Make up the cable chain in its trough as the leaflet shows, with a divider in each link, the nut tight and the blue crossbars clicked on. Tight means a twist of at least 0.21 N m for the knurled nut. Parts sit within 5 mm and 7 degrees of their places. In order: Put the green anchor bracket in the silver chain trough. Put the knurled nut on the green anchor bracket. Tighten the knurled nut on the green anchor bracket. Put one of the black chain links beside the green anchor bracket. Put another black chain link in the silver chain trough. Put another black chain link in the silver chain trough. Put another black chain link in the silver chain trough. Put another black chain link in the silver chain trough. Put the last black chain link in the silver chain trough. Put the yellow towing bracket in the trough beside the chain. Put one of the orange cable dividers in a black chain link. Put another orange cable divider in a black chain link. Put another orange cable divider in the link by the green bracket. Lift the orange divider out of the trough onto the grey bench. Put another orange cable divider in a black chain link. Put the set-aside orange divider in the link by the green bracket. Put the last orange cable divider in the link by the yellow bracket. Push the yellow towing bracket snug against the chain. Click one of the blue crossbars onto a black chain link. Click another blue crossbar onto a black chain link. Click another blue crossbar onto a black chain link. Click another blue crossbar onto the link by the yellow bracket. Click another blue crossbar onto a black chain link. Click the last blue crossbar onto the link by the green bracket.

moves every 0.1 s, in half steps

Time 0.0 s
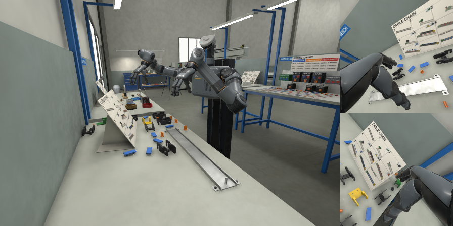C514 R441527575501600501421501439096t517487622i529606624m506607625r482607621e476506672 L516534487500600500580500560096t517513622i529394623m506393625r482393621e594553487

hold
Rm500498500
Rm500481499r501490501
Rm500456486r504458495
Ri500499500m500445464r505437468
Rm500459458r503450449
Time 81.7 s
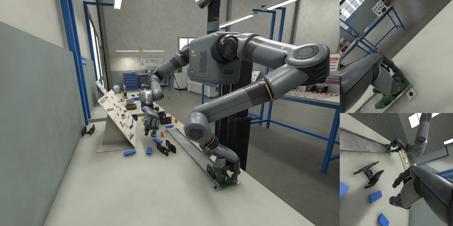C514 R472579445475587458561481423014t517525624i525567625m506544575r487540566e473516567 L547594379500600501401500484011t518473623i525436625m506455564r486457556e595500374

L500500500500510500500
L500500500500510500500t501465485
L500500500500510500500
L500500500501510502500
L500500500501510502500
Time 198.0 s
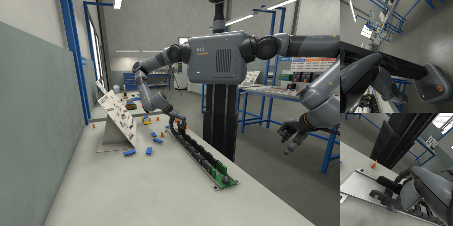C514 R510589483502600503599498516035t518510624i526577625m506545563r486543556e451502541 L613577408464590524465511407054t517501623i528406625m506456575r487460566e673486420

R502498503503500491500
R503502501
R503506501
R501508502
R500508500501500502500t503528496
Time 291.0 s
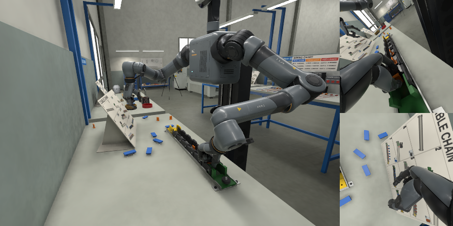C514 R447554512536581546448558438025t517517623i526575625m506544575r487541566e483516583 L537594399498599511536511407004t517464623i526431625m506456566r487458558e619521402

Lr500499499
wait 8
Lt501496499
hold
hold
hold
Li500507499
L502500499t500499500i500503500
L500494500t500501500i500499500
L500490500499498498500
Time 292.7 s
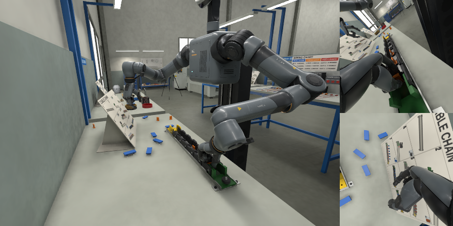C514 R447554512536581546448558438025t517517623i526575625m506544575r487541566e483516583 L537593399498599511536511407004t517464623i526431625m506456566r487458558e619521402

L499484503492488496500t500502500i500497500
L499482506487482495500t500508500i500498500m500500503r500501503
L499488506491486497500t500509500i500501500m500500506r500501505
Li500503500m500500506r500502506
Li500504500m500500505r500501505
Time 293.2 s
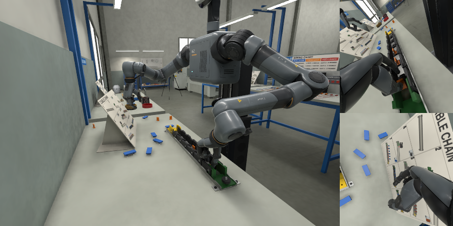C514 R447554512536581546448558438025t517517623i526575625m506544575r487541566e483516583 L537590399501600504545503411012t517472623i526429625m506456570r487459562e623519404

Lm500500504r500500504
Lt500501500r500500502
Lr500500501
L500498500502496499500t500496501i499506500
L500498500506490501500
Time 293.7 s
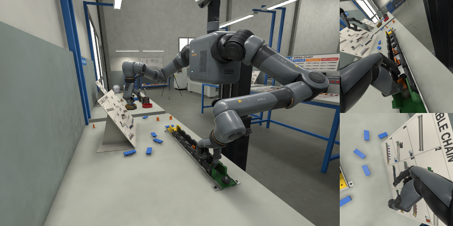C514 R447554512536581546448558438025t517517623i526575625m506544575r487541566e483516583 L537590399501600505546504412012t517474624i525434625m506456575r487460566e623519404

L502498499507486503500t500495500i499506500
L502498499507484503500t500498499i500503499
L502498499508482502500t501490497i499510497m500500499r500500499
L502498499508482502500t500498500i500502500m500500501r500500501
L500498500507484503500t500496499i499504499m500500499r500500501
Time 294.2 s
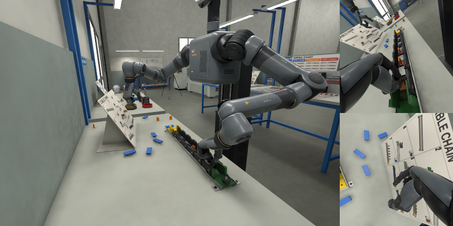C514 R447554512536581546448558438025t517517623i526575625m506544575r487541566e483516583 L537590399498599512559511420000t517464622i524445624m506456575r487460566e625520409

L499498498507484503500t501487496i499513495m500500497r500500498
L501498497508484502500t500500501i500501500m500501500r500500499
L502498499508484502500t500505502i501493502m500500501r500500501
L500500500507488503500m500500502
L500500500503494501500r500500501
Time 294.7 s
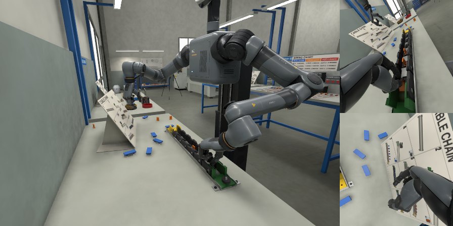C514 R447554512536581546448558438025t517517623i526575625m506544575r487541566e483516583 L536589399494598518570517431000t517465623i524442624m506456574r487460567e627521413

hold
hold
hold
L500502500
L497506499501500502500
L497508499
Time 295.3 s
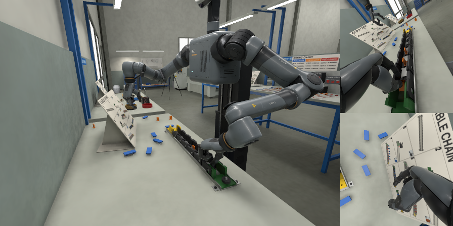C514 R447554512536581546448558438025t517517623i526575625m506544575r487541566e483516583 L536589399494598518570517431001t517466624i525441625m506456575r487460567e626521413

L498508501
L500508500
L500506500
L500506500
L500506500
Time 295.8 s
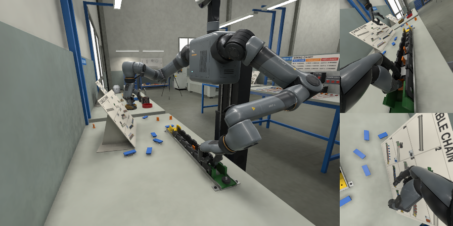C514 R447554512536581546448558438025t517517623i526575625m506544575r487541566e483516583 L536591399493598519570518431001t517466624i525441625m506456575r487460567e626522413

L500504500
L500504500
L500500500
Lt499500500
hold
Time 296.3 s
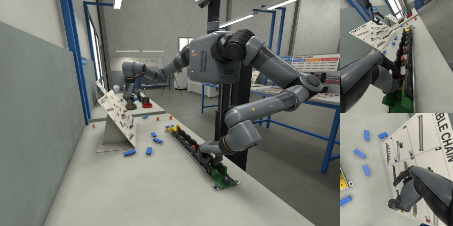C514 R447554512536581546448558438025t517517623i526575625m506544575r487541566e483516583 L536592399493598519570518431001t517466624i525441625m506456575r487460567e626522413

hold
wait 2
Lt501496500i500502500
L501502502t501495500i500504500
Lt500495500
Lt500494500i499504500
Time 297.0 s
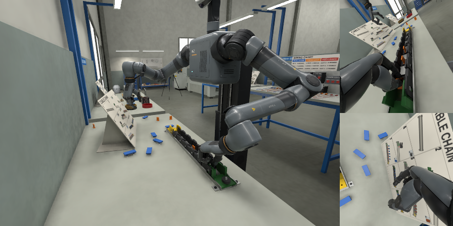C514 R447554512536581546448558438025t517517623i526575625m506544575r487541566e483516583 L536592399493598519570518431000t516464624i524444625m506456575r487460567e626522413

L501502502t501493499
Lt501494498i500503499m500500499r500500499
Lt502492497i500506497m500500497r500500497
hold
Lt501491498i499507498m500500497r500500497
Lm500500497r500500497
Lm500500497r500500497
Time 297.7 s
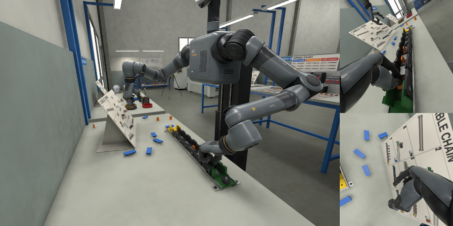C514 R447554512536581546448558438025t517517623i526575625m506544575r487541566e483516583 L536592399493598519570518431000t516461624i524446625m506456571r487460563e626522413

Lm500500497r500500497
hold
Lm500500497r500499498
hold
hold
L499502503t502493497m500499499r500499499
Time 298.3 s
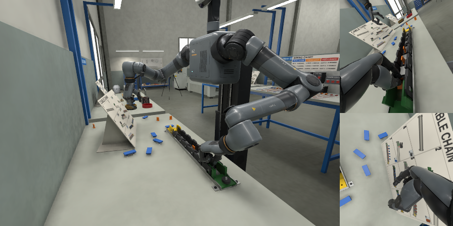C514 R447554512536581546448558438025t517517623i526575625m506544575r487541566e483516583 L536592399493598519570518431000t515461624i524446625m506456566r487459559e626522413

L499500503
L500498500
L500496500
L501494502t502495499
L504494502i500503499m500500501r500500501
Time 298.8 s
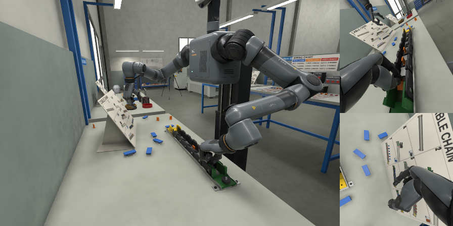C514 R447554512536581546448558438025t517517623i526575625m506544575r487541566e483516583 L536591399493598519570518431000t516458623i524448624m506455565r487458558e626522413

L504492499t501498500i500502499
L503490501i500502499m500501502r500501502
Lm500501502
L501498502t501497499i500503499
Lt501496499i499504499
Li499505498m500500499r500499499
hold
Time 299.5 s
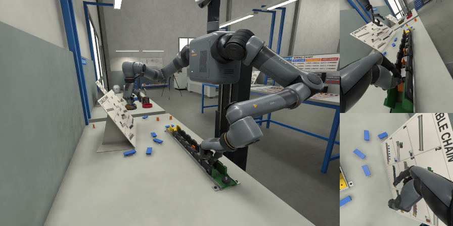C514 R447554512536581546448558438025t517517623i526575625m506544575r487541566e483516583 L537589399493598519570518431000t516458623i524448624m506456568r487459560e627521414

L500496500t501502500i500499500m500500501r500500501
L501492497498500501500t501513501i501488501m500500505r500501504
L503494493491504501500t501521501i502481501m500500506r500501506
L504496488485506503500m500500506r500501505
L504496485481508503500
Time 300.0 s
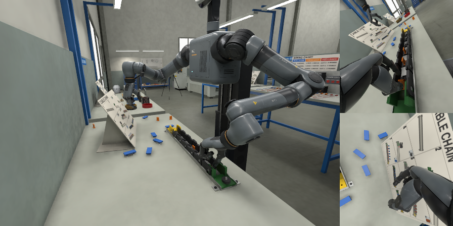C514 R447554512536581546448559438025t517517623i526575625m506544575r487541566e483516583 L538588398492599513568515429015t517475624i525431625m506456573r487459565e628519414

L506498484481508503500
L506498484481508503500r500500501
L505498487481508503500
L503498491
L501498497496502501500
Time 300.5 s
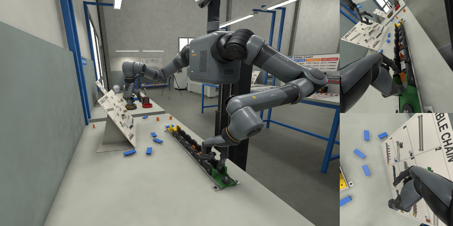C514 R447554512536581546448559438025t517517623i526575625m506544575r487541566e483516583 L539588394490599498563505423020t517479624i526428625m506456575r487460567e630517414

L500500500
hold
hold
hold
L501504502
L501508502
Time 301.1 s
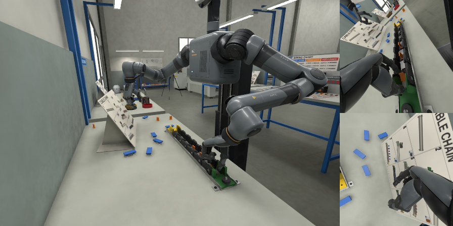C514 R447554512536581546448558438025t517517623i526575625m506544575r487541566e483516583 L539588394490599497563504422020t517479624i526428625m506456575r487460567e630517414

L500508500
L500506500
hold
L499502503
L498504501
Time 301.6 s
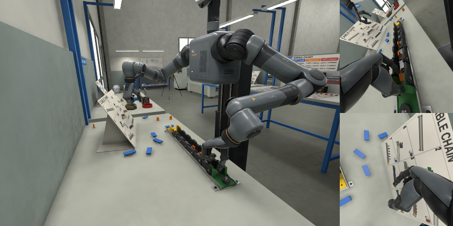C514 R447554512536581546448558438025t517517623i526575625m506544575r487541566e483516583 L539590394490599497563504422020t517479624i526428625m506456575r487460567e630517415

L500504500
L500500500
hold
hold
hold
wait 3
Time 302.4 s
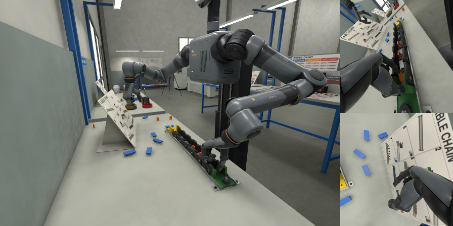C514 R447554512536581546448558438025t517517623i526575625m506544575r487541566e483516583 L539590394490599497563504422020t517479624i526428625m506456575r487460567e630517415

L502502499
hold
L500502500
hold
hold
